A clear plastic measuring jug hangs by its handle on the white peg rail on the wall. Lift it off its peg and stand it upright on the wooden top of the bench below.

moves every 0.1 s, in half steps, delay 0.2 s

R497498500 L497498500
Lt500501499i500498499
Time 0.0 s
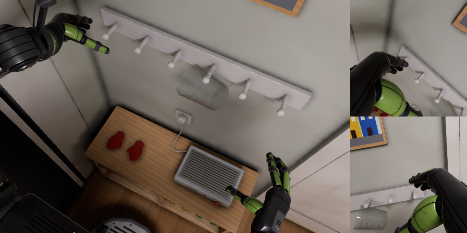C564 R547671295474551582575457551096t515488623i521606624m504606625r487607622l472604602e559714194 L455647373571564528549483414096t515512623i521394624m504394625r487393622l472396602e374660330

Lt500508497i500491496m500495498r500498499
Lt499515492i500484491m500490494r500492495l499495497
Lt501520487i500478485m500481487r500485490l499489492
Lt502518486m500481486r500483488l498482484
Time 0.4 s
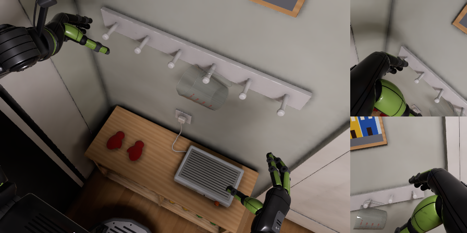C564 R547671295474551582575457551096t515488623i521606624m504606625r487607622l472604602e559713194 L455647373571564528549483414096t515519620i521389622m504389623r487391620l472395602e374660330

Lt500510490i500489489l499486487
Lt499506494m500493494r500492494
Lr500494495l499496495
Ll499497496
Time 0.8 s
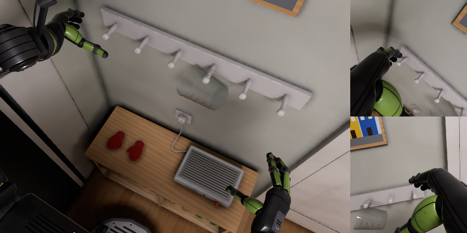C564 R547671295474551582575457551096t515488623i521606624m504606625r487607622l472604602e559713194 L455647373571564528549483414096t515536607i521371608m504371609r487374608l470378587e374660330

L504514502
L517534504r500499499
L531554507
L541568509
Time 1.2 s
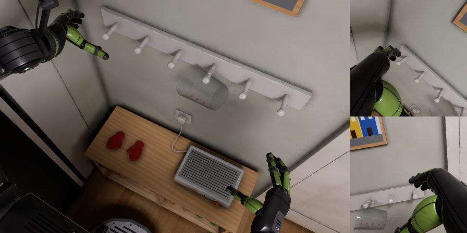C564 R547671295474551582575457551096t515488623i521606624m504606625r487607622l472604602e559713194 L456649373571564528549483414096t515536607i521370607m504370608r487370605l470377585e374660330

L545574508497496494500
L545576505495490486500e510518520
L542576502494486479500e509520519
Re503502503 L540574499494484473500e512522522
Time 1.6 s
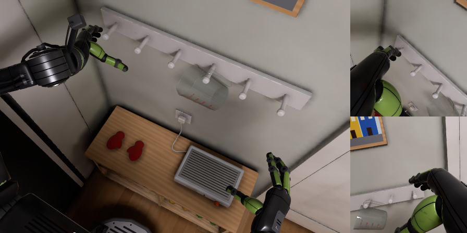C564 R547671295474551582575457551096t515488623i521606624m504606625r487607622l472604602e559713194 L468666375574561530551479417096t515536607i521370607m504370608r487369604l470376585e377666336

L540578496493484471500e516524523
L538576495493484471500e520522522
L531564496492486477500
L521542494494490484500e524528524
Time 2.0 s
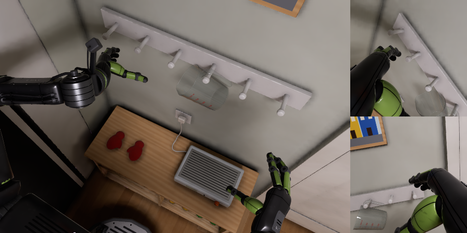C564 R547671295474551582575457551096t515488623i521606624m504606625r487607622l472604602e559714195 L477683374581546536555464424096t515536607i521370607m504370608r487369604l470376585e380671341

L516528494498494489500e539574551
Re500500500 L513526496499494490500e553606563
L511528500496494490500e554608550
Re501502501 L513528499496494490500e555600536
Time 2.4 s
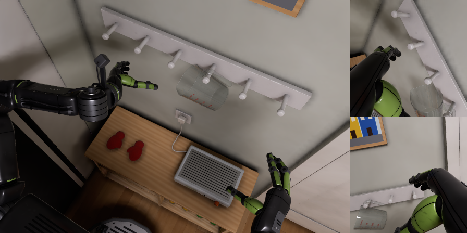C564 R547671295474551582575457551096t515488623i521606624m504606625r487607622l472604602e559713194 L482691373583539540555457429096t515536607i521370607m504370608r487369604l470376585e388685351

L520540492496490484500e572622529
L527554488497488479500e587646515
Re500500500 L535568487495486474500e592656494
L539576486493482471500e593654471
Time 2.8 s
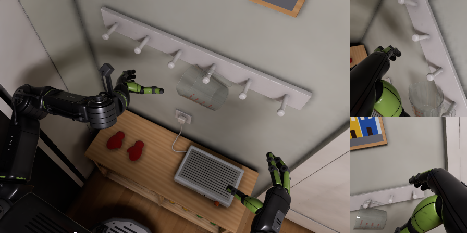C564 R547671295474551582575457551096t515488623i521606624m504606625r487607622l472604602e560714196 L487700372584531545554448434096t515536607i521370607m504370608r487369604l470376585e403711357

Re497496494 L539576480491482470500e584646453
L538578479493482471500e574638435
L538572479496482472500e563624423
L536566480494484473500e553610416
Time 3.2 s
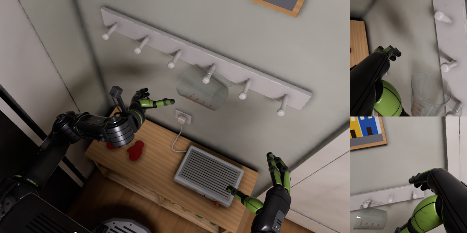C564 R547671295474551582575458551096t515488623i521606624m504606625r487607622l472604602e559713194 L496716369582516554550433445096t515536607i521370607m504370608r487369604l470376585e421744348

L533556486494486476500e543588417
L530542494495488480500e536564426
L520524498499492487500e525536447
Re499500499 L507510499500496494500
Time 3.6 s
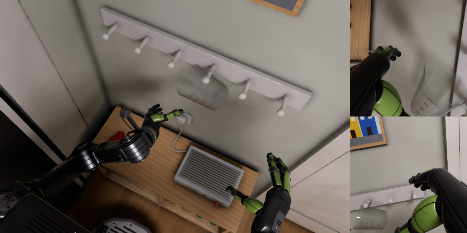C564 R547671295474551582575457551096t515488623i521606624m504606625r487607622l472604602e559714195 L504729367578505562542423453096t515536607i521370607m504370608r487369604l470376585e431763330

L499500499
hold
hold
hold
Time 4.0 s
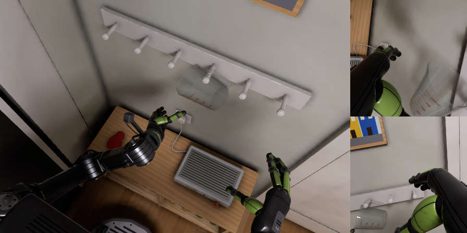C564 R547671295474551582575457551096t515488623i521606624m504606625r487607622l472604602e559714195 L505730367577503564541422453096t515536607i521370607m504370608r487369604l470376585e432766327

hold
L494494497
hold
hold
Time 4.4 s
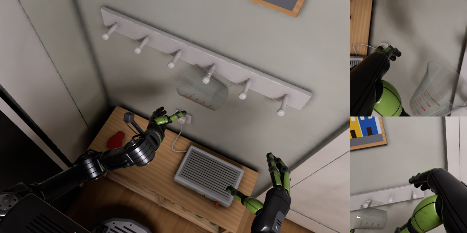C564 R547671295474551582575457551096t515488623i521606624m504606625r487607622l472604602e559714195 L505730367577503564541422453096t515536607i521370607m504370608r487369604l470376585e432765327

hold
L515502516
L534504534500498500500
L546504544
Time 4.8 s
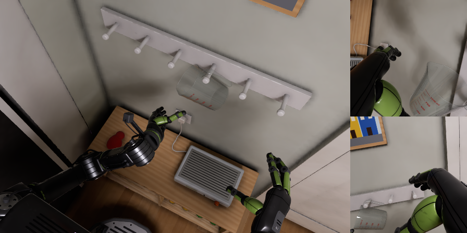C564 R547671295474551582575457551096t515488623i521606624m504606625r487607622l472604602e559714195 L506730368577503564541422453096t515536607i521370607m504370608r487369604l470376585e433765327

L550502546500498500500
L549500545
L546498542
L540498534
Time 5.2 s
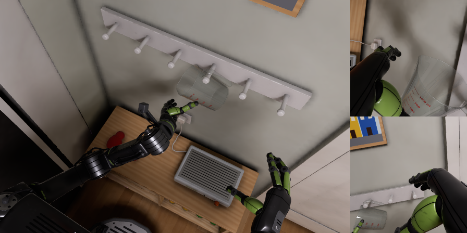C564 R547671295474551582575457551096t515488623i521606624m504606625r487607622l472604602e559714195 L516731377576503565542422454096t515536607i521370607m504370608r487369604l470376585e437761327

L533498530
L524498524
L518496516
L508496509
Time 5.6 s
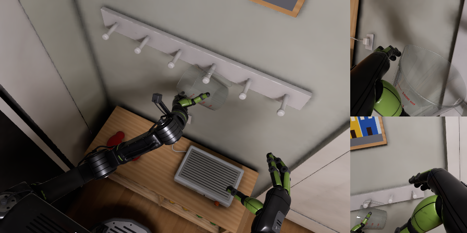C564 R547671295474551582575457551096t515488623i521606624m504606625r487607622l472604602e559714195 L525732385576503565542422454096t515536607i521370607m504370608r487369604l470376585e443754326

hold
hold
Lt500496504i500506505m500505505r500505504l502505506
Lt500495505
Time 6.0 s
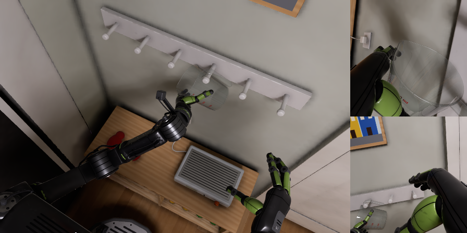C564 R547671295474551582575457551096t515488623i521606624m504606625r487607622l472604602e559714195 L527731387576503565542422454096t515536607i521370607m504370608r487369604l470376585e444753326

Li500506505m500505505r500505504l502505506
Lt500497503i500506504m500506504r500504504l501505505
Lt500497502i500505504m500506504r500504504l500505504
Lt500497502i500505504m500506504r500504504l500505504
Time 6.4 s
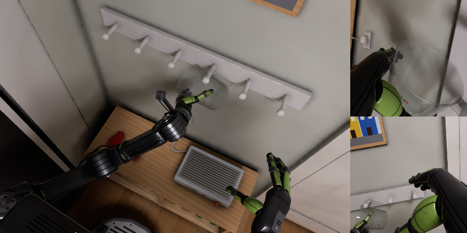C564 R547671295474551582575457551096t515488623i521606624m504606625r487607622l472604602e559714195 L527731387576503565542422454096t515531612i521377613m504376614r487375609l472383592e444753326

Lt500497502i500499499m500505504r500505504l500505504
Lt500497502m500505503r500506504l500504504
Lt500497502m500505503r500506504l500506504
Lt500496502m500505503r500506504
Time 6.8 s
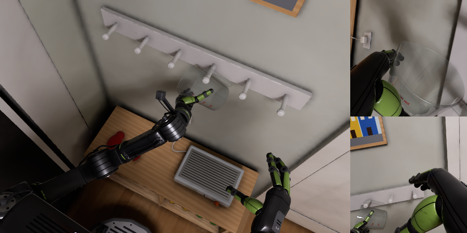C564 R547671295474551582575457551096t515488623i521606624m504606625r487607622l472604602e559714195 L527731387576503565542422454096t515527614i521378614m504383619r487381614l472389597e444753326

Lt500495503i500499500m500504503r500505503l500508505
Lt500495503m500504503r500506503l500505503
Lm500505503r500506503l500505503
Lt500496502m500501500r500505503l500505502
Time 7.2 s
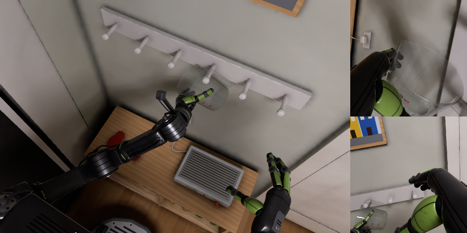C564 R547671295474551582575457551096t515488623i521606624m504606625r487607622l472604602e559714195 L527731387576503565542422454096t515523617i521377613m504387622r488387618l472398604e444753326

Lt500497502m500500499r500504502l500504502
Lt500495503r500505501
Lt500495503r500501500l500505502
Ll500503501
